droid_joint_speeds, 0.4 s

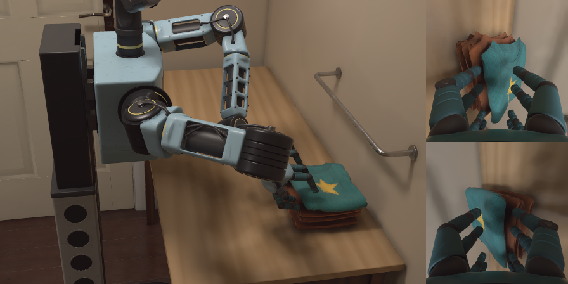R joints 104 47 -133 135 -161 71 113, 472 -165 880, 76 -1 -65, -65 0 -76, 50, tips 19 -33 131, 19 33 131, -19 33 131, -19 -34 131. L joints 107 -6 -126 107 -132 74 130, 472 -54 880, 77 -1 -64, 64 0 77, 51, tips 19 34 131, 19 -33 131, -19 -33 131, -19 34 131. Torso joints 664. Base. Camera -4 -1259 1732, 18 84 -52, 98 -19 3

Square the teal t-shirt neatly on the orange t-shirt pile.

[-0.04, 0.08, 0.05, 0.12, 0.01, 0.08, -0.04, 0.56, 0.000, 0.000, 0.000, 0.000, 0.000, 0.000, 0.000, 0.000, 0.000, 0.000, 0.000, 0.000, 0.02, 0.01, 0.05, 0.10, 0.05, 0.06, 0.02, 0.54, 0.000, 0.000, 0.000, 0.000, 0.000, 0.000, 0.000, 0.000, 0.000, 0.000, 0.000, 0.000, -0.002, 0.000, 0.000, 0.000]
